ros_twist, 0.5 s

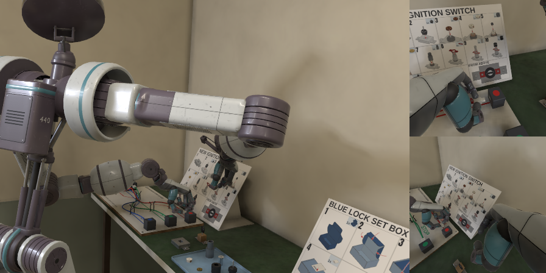R 482 -390 1006, -3 32 -95, 99 -13 -8, 9, tips 24 37 133, 26 79 135, 9 54 93. L 590 -196 830, -22 -37 -90, -86 50 0, 1, tips 24 -43 133, 27 -72 134, 9 -56 78. Base. Camera -975 -980 1481, 90 41 -17, 42 -91 6

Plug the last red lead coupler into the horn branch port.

right_twist: {linear: {x: 0.000, y: 0.000, z: 0.000}, angular: {x: 0.00, y: 0.00, z: 0.00}}
right_gripper: {position: 0.009}
right_thumb: {thumb_x: 0.000, thumb_y: 0.000, thumb_z: 0.000}
right_index: {index_x: 0.000, index_y: 0.000, index_z: 0.000}
right_middle: {middle_x: 0.000, middle_y: 0.000, middle_z: 0.000}
left_twist: {linear: {x: -0.006, y: -0.014, z: 0.000}, angular: {x: -0.02, y: -0.02, z: 0.02}}
left_gripper: {position: 0.000}
left_thumb: {thumb_x: 0.000, thumb_y: 0.000, thumb_z: 0.000}
left_index: {index_x: 0.000, index_y: 0.000, index_z: 0.000}
left_middle: {middle_x: 0.000, middle_y: 0.000, middle_z: 0.000}
cmd_vel: {linear: {x: 0.000, y: 0.000}, angular: {z: 0.000}}
